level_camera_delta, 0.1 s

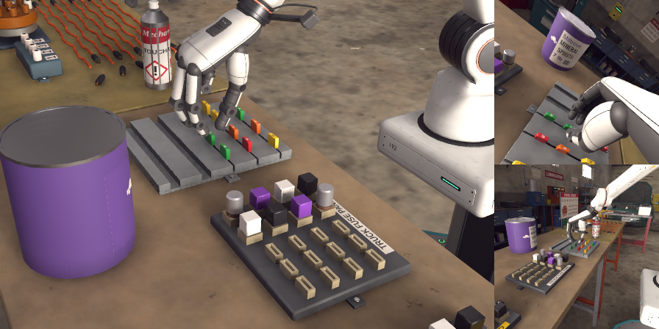R -55 490 947, -6 100 -2, -89 -6 -46, 16, tips 22 48 177, 34 85 178, 9 85 178, -14 58 94, -30 56 85. Base. Camera 532, 1 52 85, 100 -2 0

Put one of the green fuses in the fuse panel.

R500500499t500500500i500500500m500499500r500500500l500500500 B500500500
